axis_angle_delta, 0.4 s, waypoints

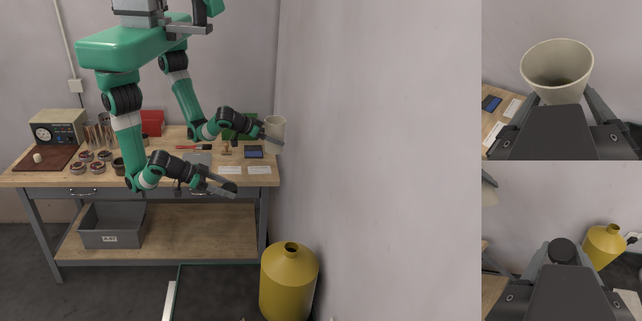R 363 -243 326, 84 27 -47, 31 -95 0, 51. L 460 67 361, 69 50 -52, 59 -81 1, 75. Base. Camera 599 -1085 1002, -20 82 -54, 97 24 1

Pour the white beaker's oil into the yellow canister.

right position: 0.1 0.0 0.0; rotation: -0.66 0.48 -0.58 0.1; gripper: 4.1
left position: 0.0 -0.1 0.1; rotation: -0.49 -0.41 -0.76 0.1; gripper: 6.9
base: 5.6 -3.1 -13.3
